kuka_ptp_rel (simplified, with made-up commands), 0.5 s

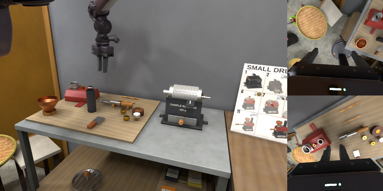R joints 100 37 -115 76 -70 15 -15, 574 -243 196, 1 7 -100, -57 -82 -6, 28. L joints 138 40 -130 110 -73 31 152, 462 211 353, 0 0 -100, 0 -100 0, 110. Torso joints 839. Base. Camera -402 -496 439, 93 4 -36, 5 -100 2

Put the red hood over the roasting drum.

R: PTP_REL {A1 -6.62, A2 -24.05, A3 -3.91, A4 -20.59, A5 2.72, A6 4.10, A7 -14.10}
L: PTP_REL {A1 0.11, A2 0.11, A3 0.05, A4 0.22, A5 -0.04, A6 -0.03, A7 0.12}
